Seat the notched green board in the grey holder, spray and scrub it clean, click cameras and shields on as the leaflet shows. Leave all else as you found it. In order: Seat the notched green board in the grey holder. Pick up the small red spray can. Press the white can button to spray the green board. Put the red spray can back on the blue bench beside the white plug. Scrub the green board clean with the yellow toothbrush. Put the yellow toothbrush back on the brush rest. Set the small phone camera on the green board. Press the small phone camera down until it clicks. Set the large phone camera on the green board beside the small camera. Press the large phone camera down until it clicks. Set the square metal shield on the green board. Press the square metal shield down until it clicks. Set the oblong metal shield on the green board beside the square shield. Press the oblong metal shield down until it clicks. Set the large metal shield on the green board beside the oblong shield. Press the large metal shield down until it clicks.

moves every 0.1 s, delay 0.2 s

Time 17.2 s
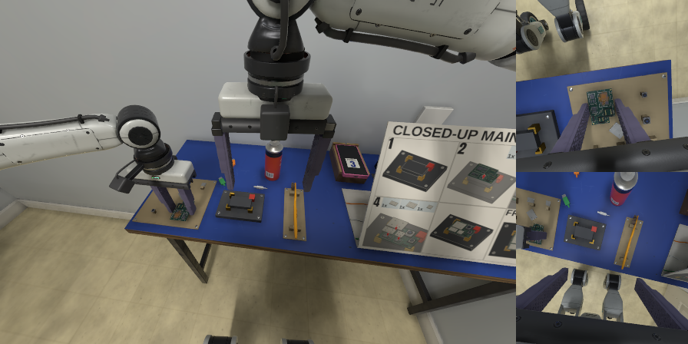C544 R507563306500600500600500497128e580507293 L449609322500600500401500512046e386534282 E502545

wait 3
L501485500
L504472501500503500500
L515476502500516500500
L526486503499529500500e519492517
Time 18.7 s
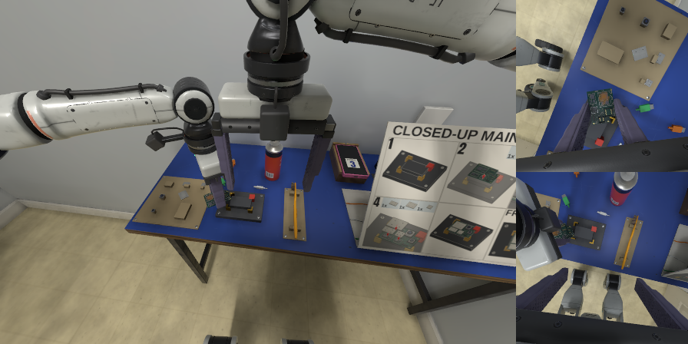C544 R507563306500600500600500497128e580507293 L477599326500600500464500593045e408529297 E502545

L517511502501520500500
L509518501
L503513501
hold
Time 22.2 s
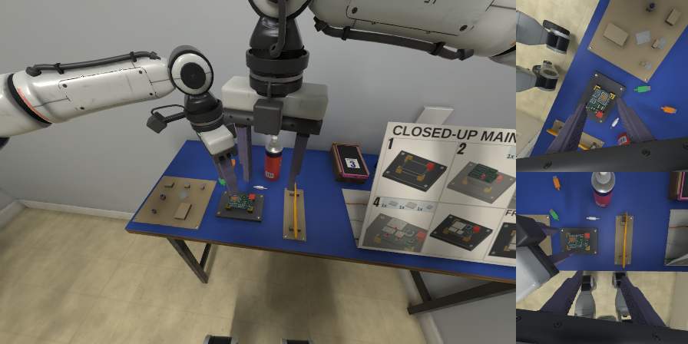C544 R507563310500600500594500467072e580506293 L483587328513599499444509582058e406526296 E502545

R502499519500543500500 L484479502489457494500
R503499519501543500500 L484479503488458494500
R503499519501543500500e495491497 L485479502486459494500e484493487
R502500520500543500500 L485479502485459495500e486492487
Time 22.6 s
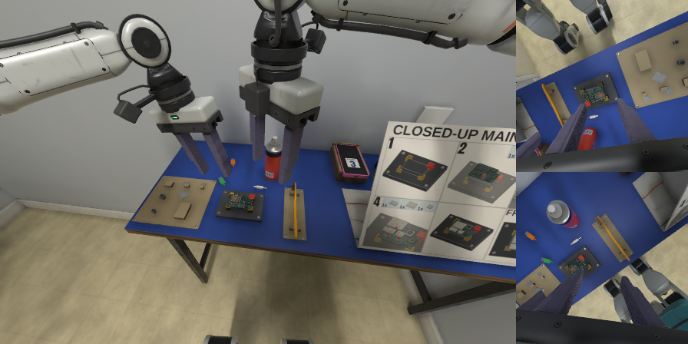C544 R509563318500600499553499415072e578504292 L476577330525597497407525527058e397524290 E502545

R502500520500544500500 L485478503484459495500e487493487
R503500519501544500500 L485478503483459494500
R503499519501543500500 L485478502482460495500
R502499519500543500500 L485479502481461495500
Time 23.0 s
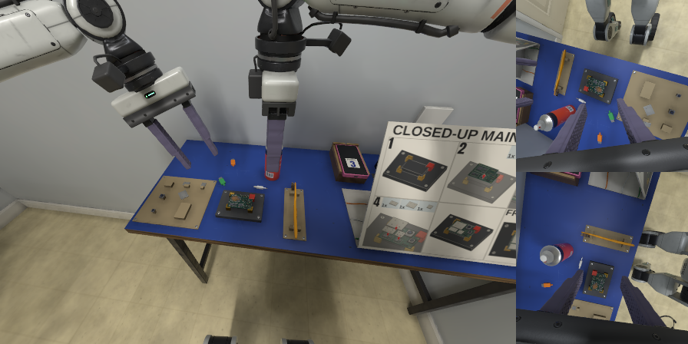C544 R510563327500600499488499401072e575501292 L469567331536593495414532461058e391521284 E502545

R502499519500543500500 L485480503480462495500
R503499519501543500500 L485480503479464495500
R503500520501543500500 L489484502483472496500e494493491
R503500520500543500500 L492489501488480498500e496495494
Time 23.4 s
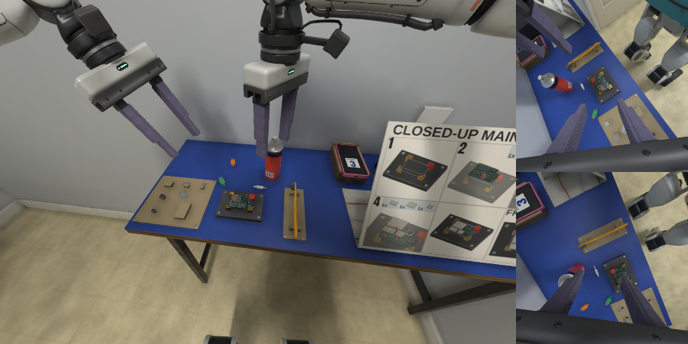C544 R511562336500600499429499430072e571500292 L462557332547588494456518412058e386519279 E502545

R502500519500543500500 L496494501493490499500e499498498
R503500519501543500500
R503500519501543500500 L500500500500500500500
R502499518500544500500
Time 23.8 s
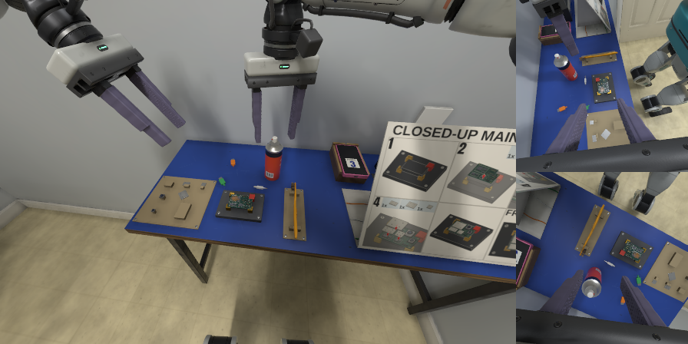C544 R512562344500600499401500489072e566500292 L458552332553585493487500401058e384518277 E502545

R502500515500544500500
R502501513500542499500
R502502514500539499500
R502504515500535500500
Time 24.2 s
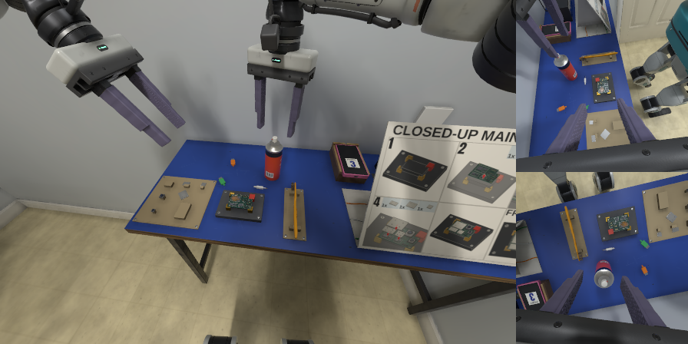C544 R513562352500600500416500554072e560502293 L458552332553585493487500401058e384518276 E502545

R501512513501521500500
R501518509
R501513505
hold
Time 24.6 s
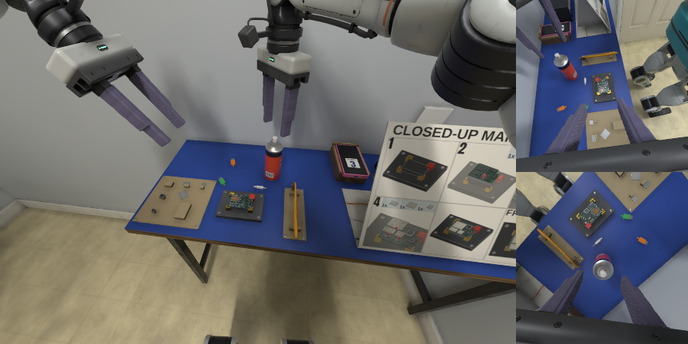C544 R514565358500600500452500588072e553506295 L458552332553585493487500401058e384518277 E502545

hold
hold
hold
R500503499500509500500
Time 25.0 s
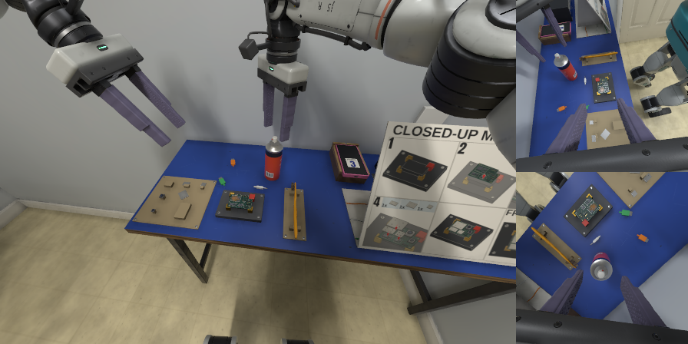C544 R514568359500600500452500588072e553508295 L458552332553585493487500401058e384518277 E502545

R500509499500517500500e502497499
R500521499500516501500
R500532499500512501500
R501540499499507500500
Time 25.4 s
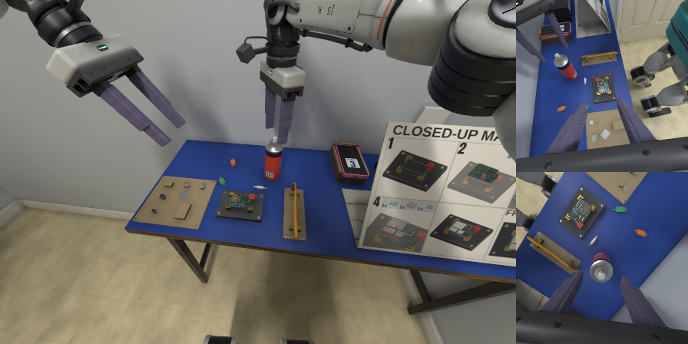C544 R514571359500600500466500594072e554507295 L458552332553585493487500401058e384518277 E502545

R500540500
R499533500 L500500500
R500524500
R500513500
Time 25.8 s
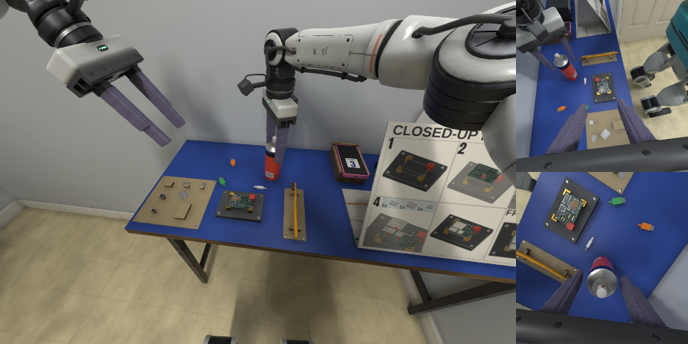C544 R514588359500600499475501597072e556512297 L458552332553585493487500401058e384518276 E502545

hold
hold
hold
hold
R500499500500500500460
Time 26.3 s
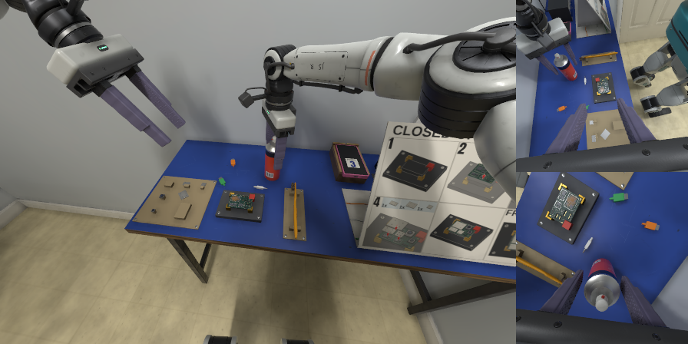C544 R514593359500600500475500597072e557515298 L458552332553585493487500401058e384518277 E502545

R500500500500500500460
R500500500500500500460
hold
R500500500500500500460
R500500500500500500490
R500500500500500500490
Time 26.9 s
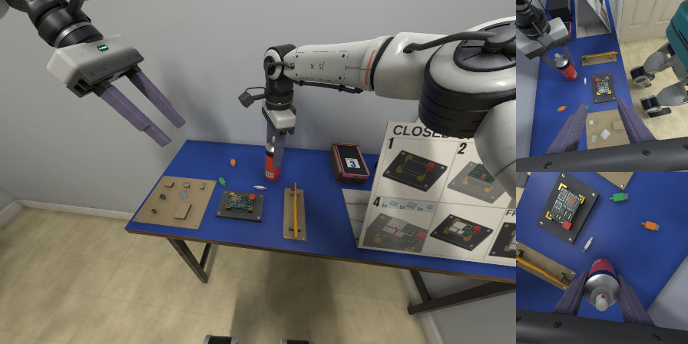C544 R514593359500600500475500597051e557515298 L458552332553585493487500401058e384518277 E502545

R500500500500500500490
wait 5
R500484500 L500500500500500500496
R500468499
R497455493501497501500
R494453487501492502500
R494466487501478504500 L500500500500500500496
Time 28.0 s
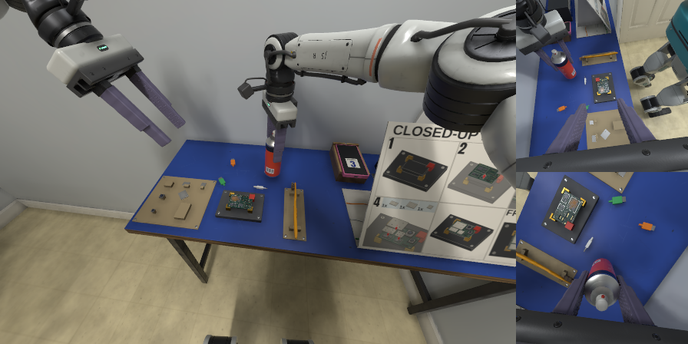C544 R514586359500600500475500597051e557512297 L458552332553585493487500401058e384518276 E502545

R495485489502464506500 L500500500
R496495490503458507500 L500500500500500500496
R495495488505457508500
R493495486507458508500 L500500500500500500496
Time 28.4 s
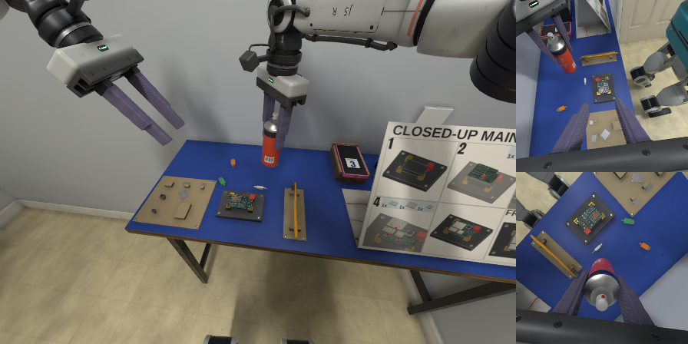C544 R512572353494600501445495583051e564504294 L458552332553584493487500401050e384518277 E502545

R493496484508458507500
R493498484509458506500e524502496 L500500500500500500496
R492498483510458507500e523504496
R491497483511459507500 L500500500500500500496
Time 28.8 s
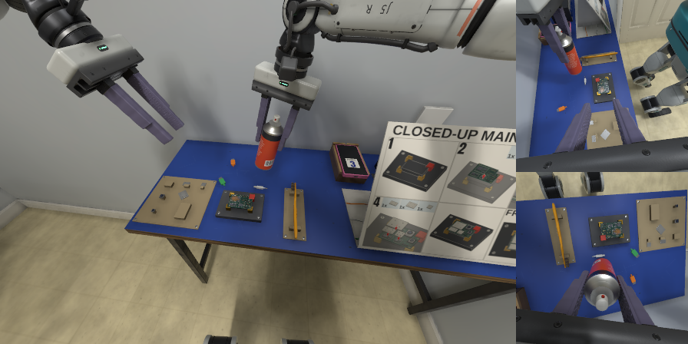C544 R509570347481598503407481530051e576504293 L458552332553584493487500401042e384518277 E502545

R491498484513459506500
R490499486514459506500 L500500500500500501496
R490500486515460506500
R489500488517461506500 L500500500500500500496
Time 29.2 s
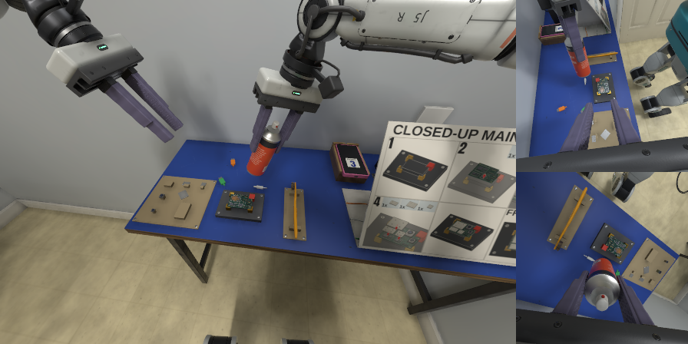C544 R505569340469595505411473465051e586507291 L458552332553584493487500401034e384518277 E502545

R487501489518461506500
R485502490519461505500 L500500500500500500496
R482503491519465507500e508515501
R467508491514478513500e505520503 L500500500500500500496
